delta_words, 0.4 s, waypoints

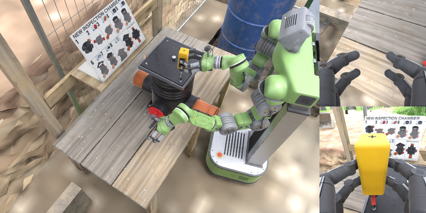R 116 892 856, -92 24 30, 31 0 95, 34, tips 18 -24 146, 18 26 146, -18 26 146, -18 -25 146. L -37 1195 623, -57 82 2, 17 10 98, 45, tips 19 30 147, 18 -31 146, -18 -31 147, -18 31 147. Base. Camera 1474, 0 83 55, 100 0 0

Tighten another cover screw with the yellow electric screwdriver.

R left 1 down 3 tipaway 0 close 15t500539480i502445461m502446463r502552467 L right 0 open 1t500499500i500500501m500500500r500500500 B500500500
